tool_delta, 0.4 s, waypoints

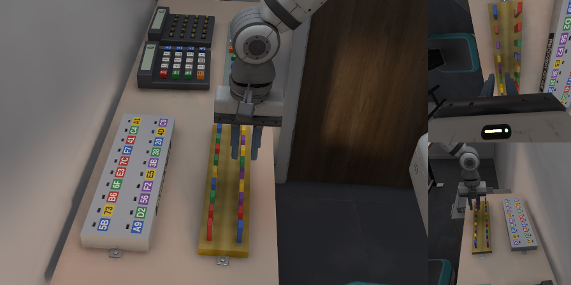R 69 567 703, 0 100 0, -100 0 6, 23. Camera 636, 2 62 79, 100 -3 0

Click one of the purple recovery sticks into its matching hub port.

R500500550
